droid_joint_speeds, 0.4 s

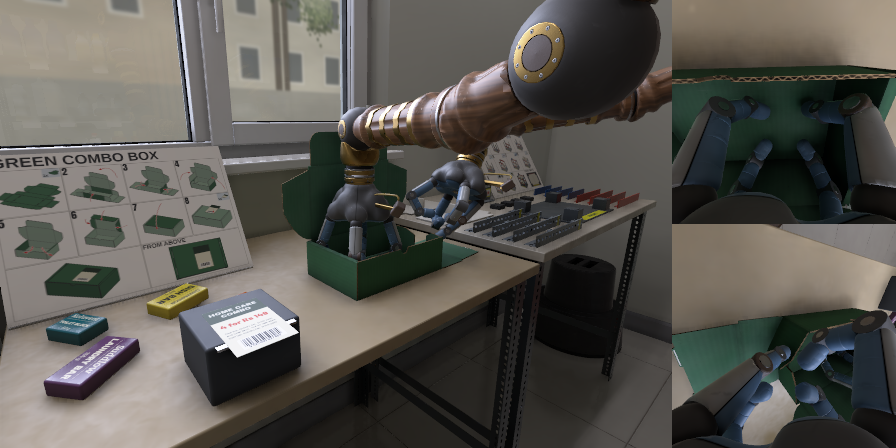R joints 70 32 -106 88 61 -64 -25, 546 -91 823, 1 53 -85, 67 63 40, 15, tips 0 0 179, 34 0 132, 0 34 132, -34 0 132. L joints -21 11 7 76 -2 -88 -33, 596 106 778, -1 1 -100, -68 73 2, 67, tips 0 46 177, 41 1 176, 0 -40 176, -42 0 176. Torso joints 577. Base. Camera 57 583 1067, 76 -59 -26, -62 -79 -1

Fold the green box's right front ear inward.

[-0.26, -0.11, 0.12, -0.01, -0.12, -0.02, 0.35, 0.93, 0.000, 0.000, 0.000, 0.000, 0.000, 0.000, 0.000, 0.000, 0.000, 0.000, 0.000, 0.000, 0.00, 0.00, 0.00, 0.00, 0.00, 0.00, 0.00, 0.61, 0.000, 0.000, 0.000, 0.000, 0.000, 0.000, 0.000, 0.000, 0.000, 0.000, 0.000, 0.000, 0.001, 0.000, 0.000, 0.000]
